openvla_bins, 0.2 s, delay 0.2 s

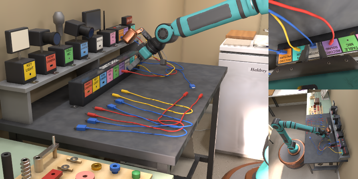R -9 -105 1581, -66 59 47, -37 29 -88, 30. Camera 463, 1 -95 -32

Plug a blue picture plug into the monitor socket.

134 119 122 128 125 127 69
